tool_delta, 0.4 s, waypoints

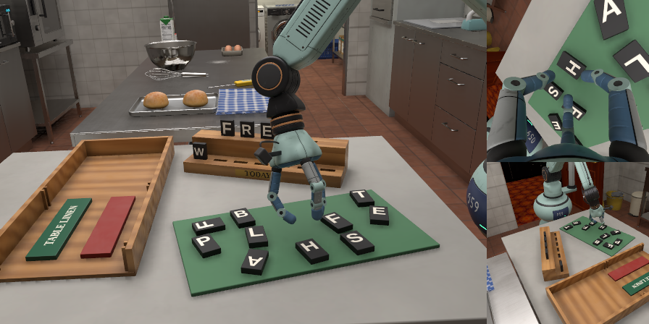R 101 404 747, 19 89 -41, -31 45 84, 47, tips 0 -31 146, 27 16 146, -27 16 147. Base. Camera 481, -2 37 93, 100 4 0

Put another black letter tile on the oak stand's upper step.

R508493524504501496501t500500500i500500500m500500500 B500500500
